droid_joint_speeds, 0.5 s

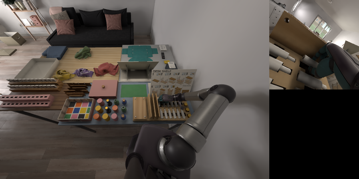R joints 24 79 17 81 38 75 -153, 435 97 51, -20 52 -83, -29 78 56, 9, tips 15 29 124, 15 62 125, 6 44 72, -10 40 64, -21 39 57. Torso joints 797. Camera 7 179 868, 49 20 -84, 38 -92 0

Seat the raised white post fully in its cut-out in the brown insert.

[-0.06, -0.21, -0.03, 0.20, -0.02, -0.28, -0.02, 1.00, 0.000, 0.000, 0.000, 0.000, 0.000, 0.000, 0.000, 0.001, -0.009, 0.000, 0.000, -0.008, 0.000, 0.000, -0.007, 0.000]
